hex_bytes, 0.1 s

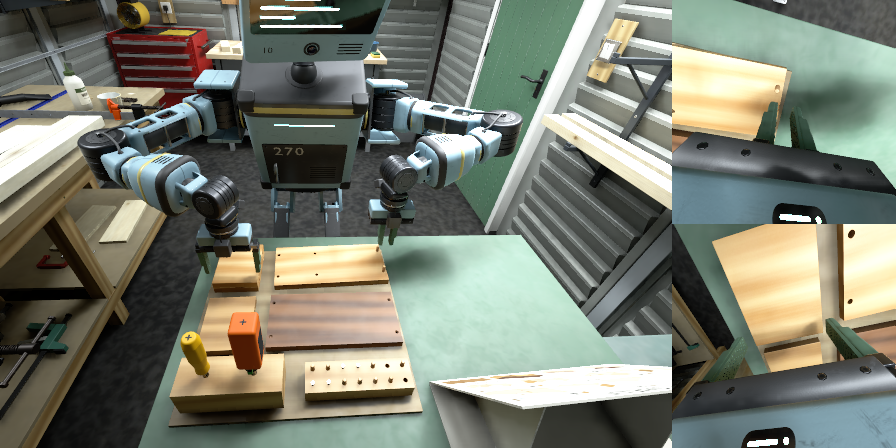R -228 584 543, 1 100 0, 100 -1 7, 110. L 164 578 657, 0 100 0, 100 0 7, 19. Base. Camera 1461, 3 63 78, 100 -4 0

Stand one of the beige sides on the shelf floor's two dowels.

8138018197E47FC7F20007FF8007A5800800800D39800800800
